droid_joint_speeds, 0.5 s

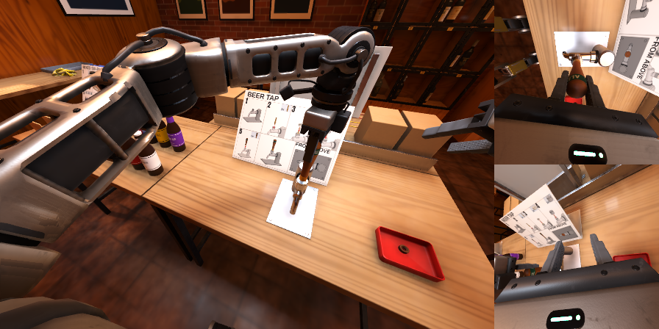R joints 78 79 -59 122 -104 65 60, 483 -289 315, 71 21 -67, -8 -92 -37, 50. L joints 102 0 -91 67 -79 94 134, 473 -53 246, 0 0 -100, 92 -39 0, 31. Torso joints 435. Base. Camera 121 21 495, 72 19 -67, 25 -97 0

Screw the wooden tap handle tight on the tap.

[0.00, 0.00, 0.00, 0.00, 0.00, 0.00, 0.00, 0.54, -0.05, 0.00, 0.08, 0.01, -0.08, 0.05, -1.92, 1.00, 0.000, 0.000, 0.000, 0.000]
